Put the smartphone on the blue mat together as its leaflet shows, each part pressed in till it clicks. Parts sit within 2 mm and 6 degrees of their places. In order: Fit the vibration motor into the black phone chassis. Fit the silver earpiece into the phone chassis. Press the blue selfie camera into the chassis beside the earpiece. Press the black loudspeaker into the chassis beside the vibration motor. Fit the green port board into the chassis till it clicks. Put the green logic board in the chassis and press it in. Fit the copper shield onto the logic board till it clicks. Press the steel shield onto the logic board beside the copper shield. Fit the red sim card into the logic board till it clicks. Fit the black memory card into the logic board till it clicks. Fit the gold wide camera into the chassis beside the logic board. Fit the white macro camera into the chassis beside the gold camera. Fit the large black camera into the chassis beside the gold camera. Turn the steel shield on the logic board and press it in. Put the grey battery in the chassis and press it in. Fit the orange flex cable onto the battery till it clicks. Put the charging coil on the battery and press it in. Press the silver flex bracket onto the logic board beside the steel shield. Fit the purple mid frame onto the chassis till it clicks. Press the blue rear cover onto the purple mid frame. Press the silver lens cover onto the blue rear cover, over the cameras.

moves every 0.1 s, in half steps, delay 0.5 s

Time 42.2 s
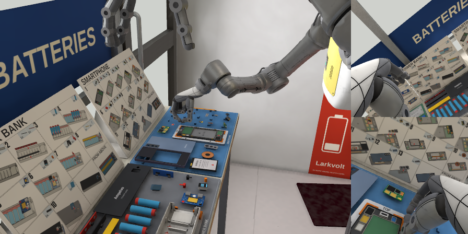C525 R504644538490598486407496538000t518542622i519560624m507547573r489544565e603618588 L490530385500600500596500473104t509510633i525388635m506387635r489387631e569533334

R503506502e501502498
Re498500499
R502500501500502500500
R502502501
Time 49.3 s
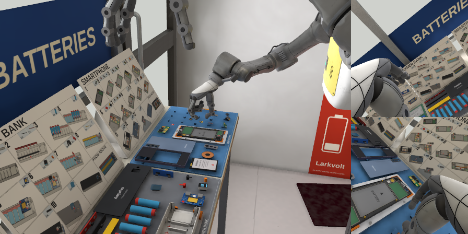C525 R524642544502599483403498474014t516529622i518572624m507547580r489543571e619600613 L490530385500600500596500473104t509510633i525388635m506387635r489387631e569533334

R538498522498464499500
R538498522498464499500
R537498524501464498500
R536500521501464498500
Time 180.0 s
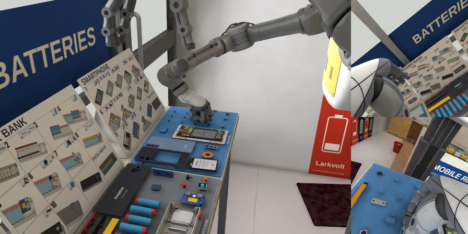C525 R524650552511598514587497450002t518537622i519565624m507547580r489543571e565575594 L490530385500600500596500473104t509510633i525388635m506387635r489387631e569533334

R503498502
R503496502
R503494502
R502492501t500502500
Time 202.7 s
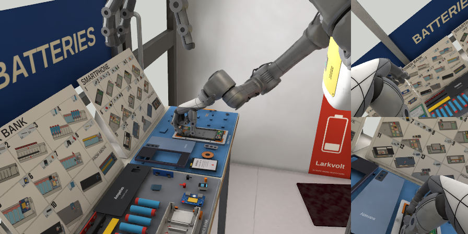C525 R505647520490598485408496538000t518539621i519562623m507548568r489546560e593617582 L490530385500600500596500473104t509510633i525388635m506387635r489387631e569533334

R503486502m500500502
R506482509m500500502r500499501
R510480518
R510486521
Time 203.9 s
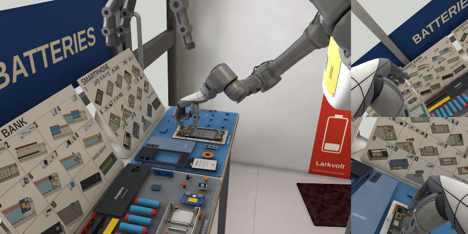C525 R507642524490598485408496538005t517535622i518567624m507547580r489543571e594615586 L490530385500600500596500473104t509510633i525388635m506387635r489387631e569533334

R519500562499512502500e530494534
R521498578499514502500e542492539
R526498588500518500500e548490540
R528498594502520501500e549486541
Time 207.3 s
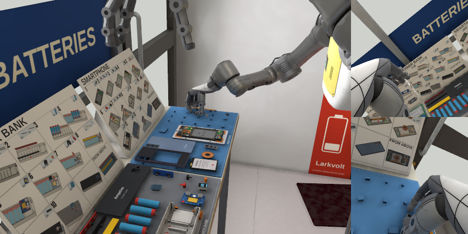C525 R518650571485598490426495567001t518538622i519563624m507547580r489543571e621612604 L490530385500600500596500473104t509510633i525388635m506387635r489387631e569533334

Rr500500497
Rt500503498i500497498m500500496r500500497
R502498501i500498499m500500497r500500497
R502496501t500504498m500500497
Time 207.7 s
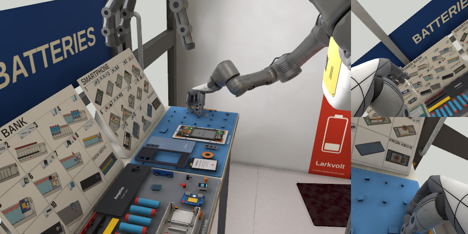C525 R518650571485598490426495567000t518541623i519560625m507547580r489543571e621612604 L490530385500600500596500473104t509510633i525388635m506387635r489387631e569533334

R502494501t500503499r500501498
R502492501t500501500i500499500
R502490501t500499501i500501501m500500506r500499505
R502492501t500502501i500497501
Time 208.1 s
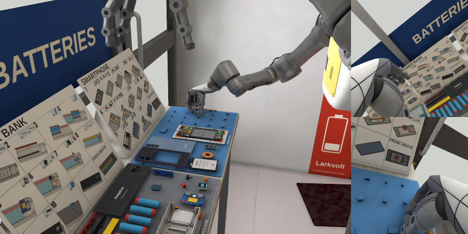C525 R518650571485598490426495567000t518541623i519559623m507547577r489543568e621612604 L490530385500600500596500473104t509510633i525388635m506387635r489387631e569533334

Rt500501500i500499500m500500504
Rt500503499i500497499m500500498r500501498
hold
R503492502t500499499i500501499m500500499r500500499
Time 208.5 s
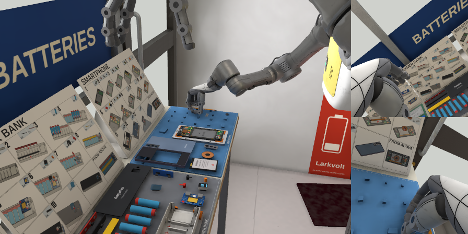C525 R518649571485598490426496567000t519543621i519558623m507547574r489544566e621611604 L490530385500600500596500473104t509510633i525388635m506387635r489387631e569533334

R505486503t499494500i499507500m499500502r500500502
R511482509t499491500i499509500r500500503
R515482517i499508501m500500502r500500502
R517484518m500500501
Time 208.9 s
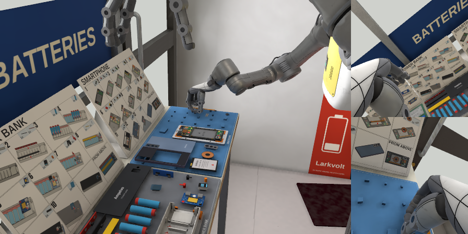C525 R518648571485598490426496567000t519544622i519557624m507547579r489543571e620611604 L490530385500600500596500473104t509510633i525388635m506387635r489387631e569533334

R515490514
R509496508
hold
hold
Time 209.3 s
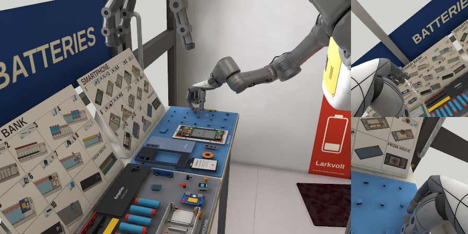C525 R518646572485598490426495567000t518539622i519563623m507547579r489544570e621610605 L490530385500600500596500473104t509510633i525388635m506387635r489387631e569533334

R501498503500486500500i500499500
R500498504500472500500
R500498507499466502500t500503500i500496499m500500498r500500498
R500498507499466502500t500499501i500499500m500501500r501500500
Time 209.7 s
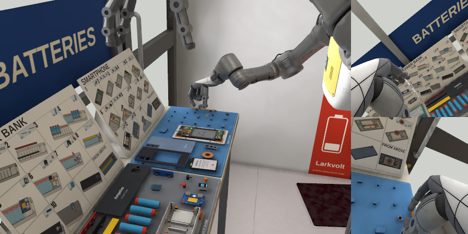C525 R521644575485598490426495567006t517535622i518567624m507547580r489543571e624609607 L490530385500600500596500473104t509510633i525388635m506387635r489387631e569533334

R500498507497466501500t500502500i500497499m500500499r500500499
R498498506498466499500i500501500m500500502r500500501e507456530
R498498506500466500500t500501500m500500501
R498498506499466502500
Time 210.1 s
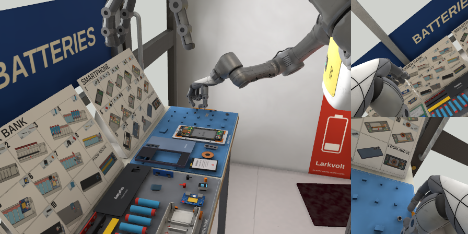C525 R520644575487599489418496557005t517535622i519566624m507547580r489543571e625606610 L490530385500600500596500473104t509510633i525388635m506387635r489387631e569533334

R498498506499466502500
R498496506499468502500
R501498506498480499500
R503498502498492499500
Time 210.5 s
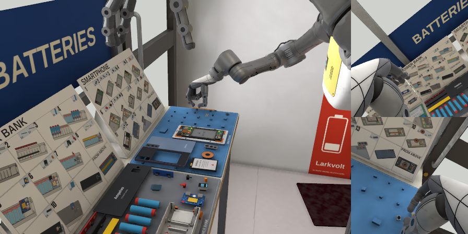C525 R520644576491599486406496535003t517537622i519565623m507547580r489543571e628599616 L490530385500600500596500473104t509510633i525388635m506387635r489387631e569533334

hold
R502498501
R500500500
R501506491499498502500
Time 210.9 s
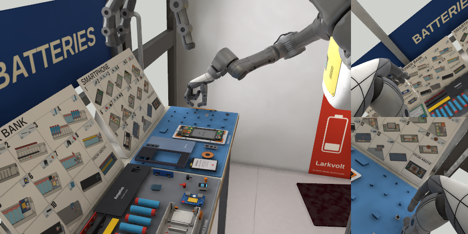C525 R519644577494599484401496513004t517536622i519566624m507547580r489544571e628590621 L490530385500600500596500473104t509510633i525388635m506387635r489387631e569533334

R500512481
R500516478499496502500
R499518483
R501514491
R502510497
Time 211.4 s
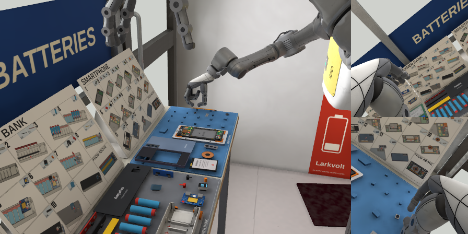C525 R519644577494598483401496511004t517536622i519566624m507547580r489544571e628589621 L490530385500600500596500473104t509510633i525388635m506387635r489387631e569533334

R503508499
R502508501
R502506501
hold
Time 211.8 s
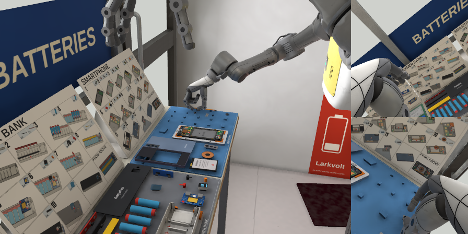C525 R519647573494598483401496509004t517536622i519566624m507547580r489544571e627592619 L490530385500600500596500473104t509510633i525388635m506387635r489387631e569533334

hold
Rt500502500i500499500
Rt501505500i500495500
hold
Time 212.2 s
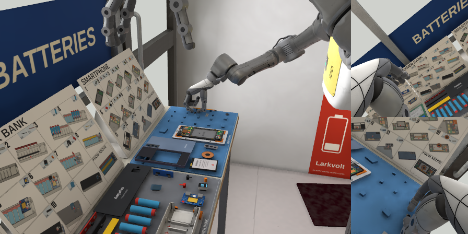C525 R519649573494598482401495509004t517536622i519566624m507547580r489544571e627594618 L490530385500600500596500473104t509510633i525388635m506387635r489387631e569533334

Rt501505500i501495500
Rt501505500i501495500
Rt500501500i500498500
Rt500503499i500497498m500500499r500500499
Rt500503498m500500497r500500497
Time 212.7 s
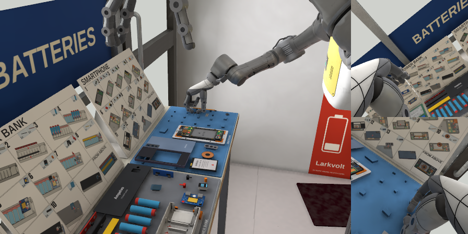C525 R519650573494598482401495509000t518539622i519563624m507547580r489544571e627594618 L490530385500600500596500473104t509510633i525388635m506387635r489387631e569533334

Rt501505498i501496498m500500496
Rr500500497
Rm500500497r500500497
R502498501m500500497
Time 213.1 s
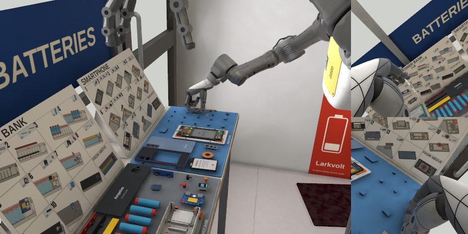C525 R519650573494598482401495509000t518542623i519561625m507547580r489544571e627594618 L490530385500600500596500473104t509510633i525388635m506387635r489387631e569533334

R502496501
R502492501m500500498r500501498
R503490499
R503488499
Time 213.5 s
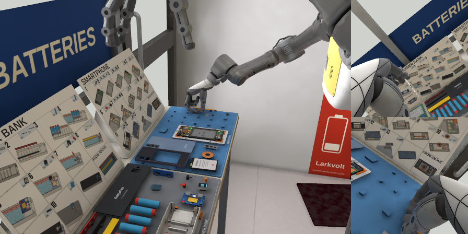C525 R519650573494598482401495509000t518542622i519561624m507547576r489544568e627594618 L490530385500600500596500473104t509510633i525388635m506387635r489387631e569533334

R502486501
R502484501
R502484501
R502488501
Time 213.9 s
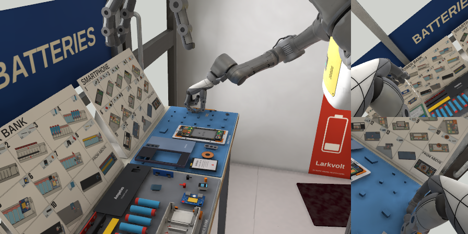C525 R519649573494598482401495509000t518542622i519561624m507547573r489544565e627594619 L490530385500600500596500473104t509510633i525388635m506387635r489387631e569533334

hold
hold
hold
R500492488500492500500
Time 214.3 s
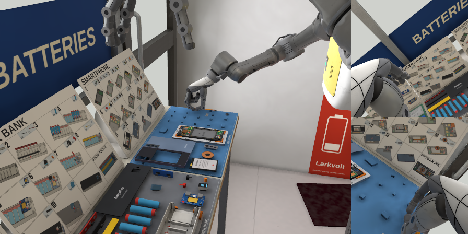C525 R519646573494598482401495509000t518542622i519561624m507547573r489545564e627593619 L490530385500600500596500473104t509510633i525388635m506387635r489387631e569533334

R497488475500482500500
R494488461502472501500
R493494452500466500500
R491498447500464500500e455476504
R491498447500462500500
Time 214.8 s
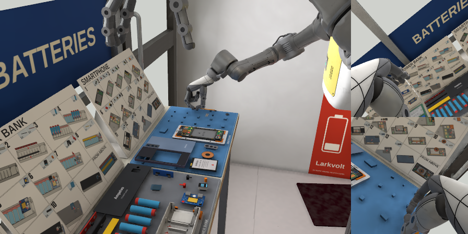C525 R519645572494598482400495508000t518542622i519561624m507547573r489545564e627592620 L490530385500600500596500473104t509510633i525388635m506387635r489387631e569533334

R491496447500462500500
R491496447498462499500
R492498445498462499500
R492498445497464501500
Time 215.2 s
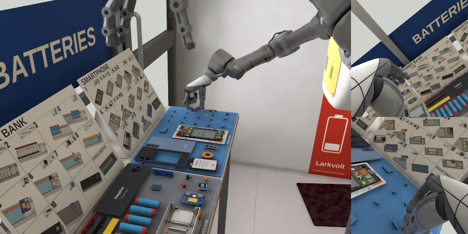C525 R517644563498598482401495487000t518542622i519561624m507547573r489545564e621589620 L490530385500600500596500473104t509510633i525388635m506387635r489387631e569533334

R491498447499464502500
R491496447500462500500
R490496446500462500500
R490496446500464500500
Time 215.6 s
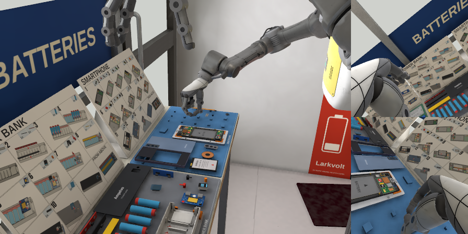C525 R515644550504598483410496457000t518542622i519561624m507547573r489545564e608583620 L490530385500600500596500473104t509510633i525388635m506387635r489387631e569533334

R492498445498464499500
R494498446498462499500
R491498447500462500500
R491498447500464500500
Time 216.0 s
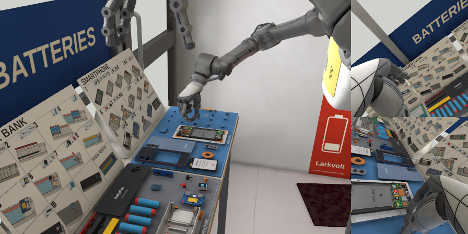C525 R513644540507598484422496437000t518542622i519561624m507547573r489545564e599580618 L490530385500600500596500473104t509510633i525388635m506387635r489387631e569533334

R493502452500468500500
R496504462500474500500
R498506477500484500500
R500506493
